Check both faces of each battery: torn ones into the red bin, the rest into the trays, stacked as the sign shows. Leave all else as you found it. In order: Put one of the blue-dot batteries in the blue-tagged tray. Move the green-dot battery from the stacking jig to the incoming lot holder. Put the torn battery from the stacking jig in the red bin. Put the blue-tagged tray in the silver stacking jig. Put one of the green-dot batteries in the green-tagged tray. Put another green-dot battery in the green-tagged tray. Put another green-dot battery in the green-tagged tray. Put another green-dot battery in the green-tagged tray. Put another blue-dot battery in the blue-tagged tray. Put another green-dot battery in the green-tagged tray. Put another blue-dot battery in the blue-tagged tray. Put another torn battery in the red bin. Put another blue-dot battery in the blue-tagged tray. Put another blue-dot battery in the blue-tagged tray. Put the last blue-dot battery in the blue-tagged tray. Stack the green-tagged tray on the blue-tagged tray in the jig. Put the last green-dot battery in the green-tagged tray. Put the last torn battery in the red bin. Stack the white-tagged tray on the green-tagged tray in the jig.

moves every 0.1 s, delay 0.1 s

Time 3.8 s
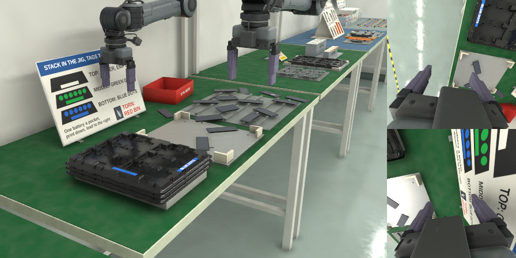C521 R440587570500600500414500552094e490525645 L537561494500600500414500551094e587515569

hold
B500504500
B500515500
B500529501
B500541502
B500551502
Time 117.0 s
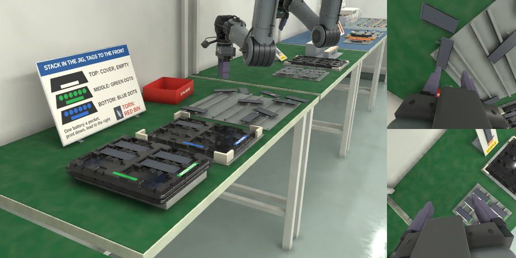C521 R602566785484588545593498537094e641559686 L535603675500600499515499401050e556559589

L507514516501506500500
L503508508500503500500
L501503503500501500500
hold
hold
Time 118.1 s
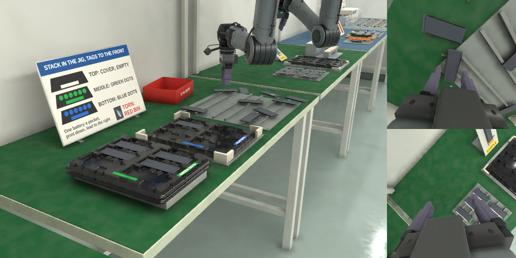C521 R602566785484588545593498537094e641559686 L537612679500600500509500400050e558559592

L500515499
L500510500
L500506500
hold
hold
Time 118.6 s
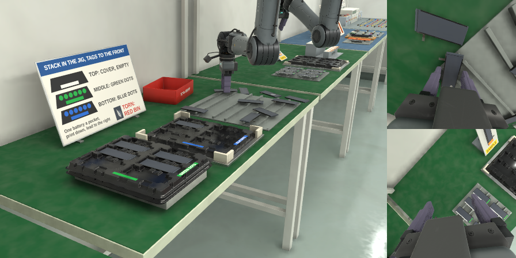C521 R602565785484588545593498537094e641559686 L537618679500600500509500400050e560559592

L500500500500500500460
L500500500500500500460
L500500500500500500460
hold
L500500500500500500460
hold
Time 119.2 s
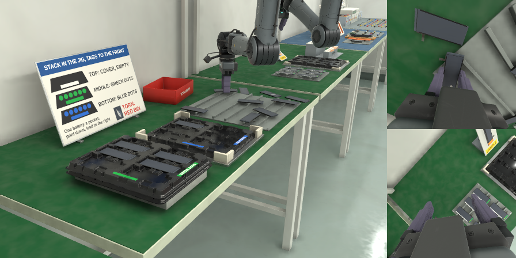C521 R602566785484588545593498537094e641559686 L537618679500600500509500400037e560559592

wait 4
L500492500
L500483497
L498478484498501502500
L497477470495502504500e478499474
L495482457493502506500
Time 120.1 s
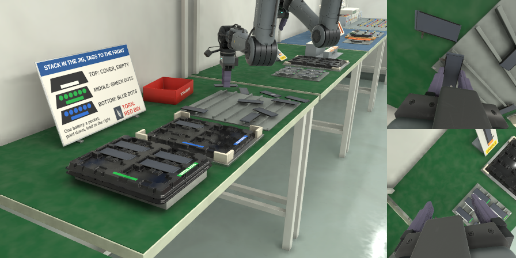C521 R602565785484588545593498537094e641559686 L536609672496600497508497400037e554559585

L494487451492502506500
L494491448492502506500
L494493447492502507500
L494494447492502507500
L494494447491501507500
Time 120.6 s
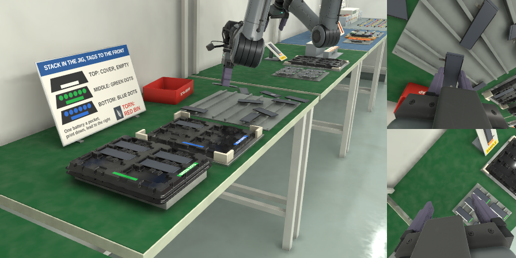C521 R602566785484588544593499537094e641559686 L532604644483597483505484401037e540553563

L494493448491501507500
L494493448492502507500e475476466
L494493448492502506500e476473467
L494493448491502506500
L495493448491502506500
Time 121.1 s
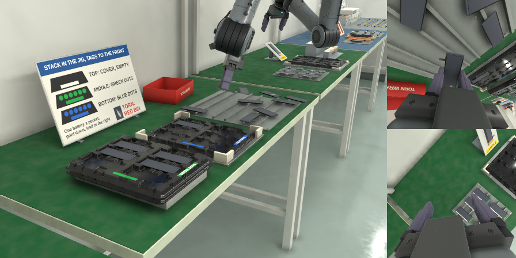C521 R602565785484588545593499537094e641559686 L529600614470590469505469405037e527538544

L495493448491501507500
L494492448491501507500
L494492448492502506500
L495493448492502506500
L495493448491501506500
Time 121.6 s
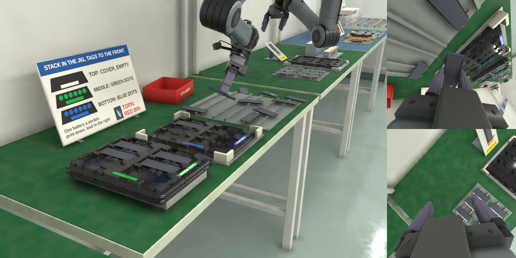C521 R602565785484588545593499537094e641559686 L526596588458581458506457410037e519523533

L494492449491501506500
L494492449491501506500
L495492448491501506500
L496492448491501506500
L495492449491501506500
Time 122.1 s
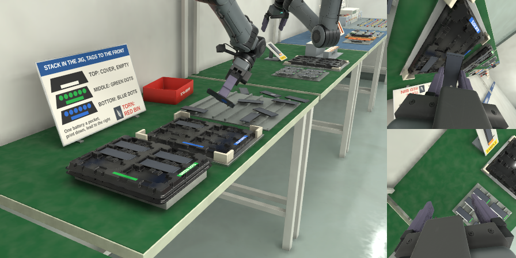C521 R602566785484588545593499537094e641559686 L522591556447565446511442419037e511502525

L495492451491501506500
L496493460493501505500
L497495472495501504500
L499498484497500502500
L500499494
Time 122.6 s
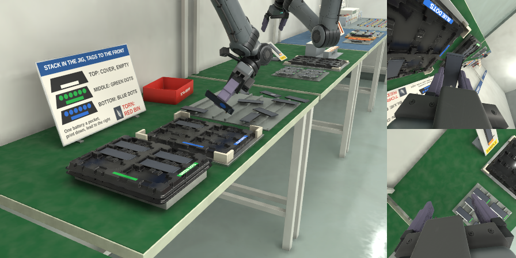C521 R602566785484588545593499537094e641559686 L520588537441554440515434426037e510494523

hold
L500500500
hold
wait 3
Le506501496
hold
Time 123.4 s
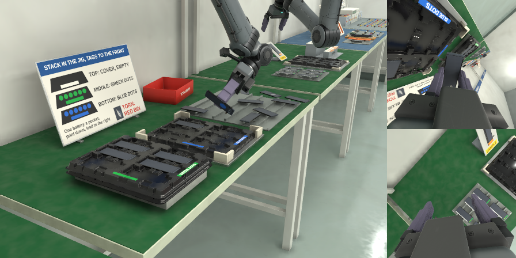C521 R602565785484588545593498537094e641559686 L520588537441554440515434426037e511494522

Le507501495
hold
Le509502495
hold
Le509501494
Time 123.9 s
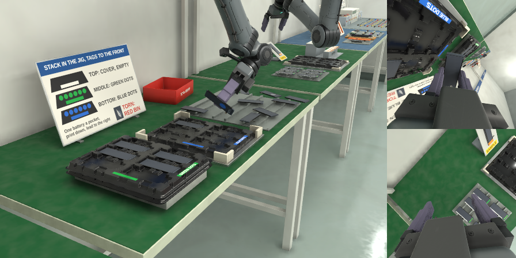C521 R602565785484588545593499537094e641559686 L520588537441554440515434426037e514495520

Le512503493
Le512502493
Le512503494
Le514504493
Le517505492
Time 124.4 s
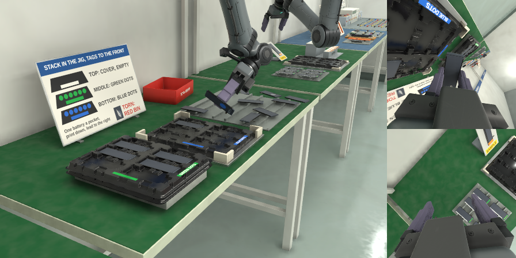C521 R602566785484588545593499537094e641559686 L520588537441554440515434426037e521496516

Le518506493
Le520507493
Le524508492
L499501501500500499500e519506494
L496503502501501497500e505500498
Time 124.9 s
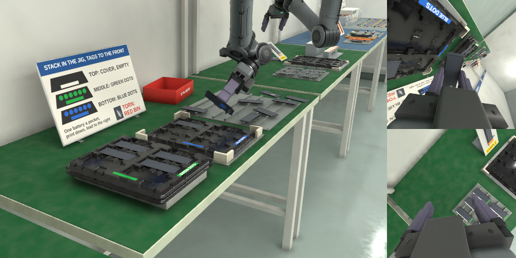C521 R602566785484588545593499537094e641559686 L520588536442555440515434426037e530499512

L491506505503502493500e492493501
L487510508506503489500e484487503
L484513509508504487500e478485506
L483514512509505485500e462481513
L484515513509505484500e441470529
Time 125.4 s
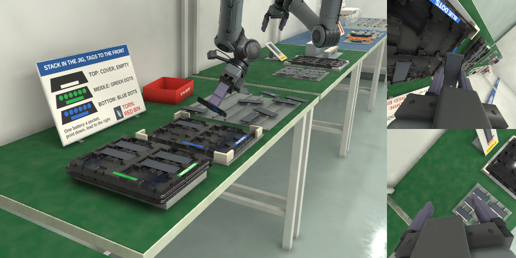C521 R602566785484588545593498537094e641559686 L513594541451572451496442419037e520492515

L484513511508505485500
L483511507508505487500e453454531
L484511508509505486500
L482511511510506486500
L482512512510507486500
